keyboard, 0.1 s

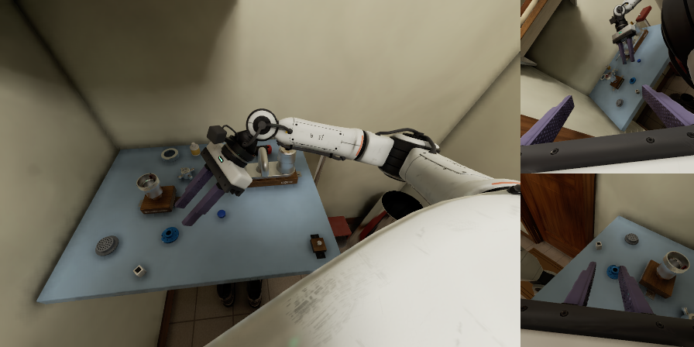R -170 394 239, -67 61 -42, -53 -1 84, 42. L -341 167 -119, 17 38 91, 70 60 -38, 128. Base. Head -30 48. Camera 498, 0 74 67, 100 0 0

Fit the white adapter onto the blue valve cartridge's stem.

R> a17 f9 s14 q3
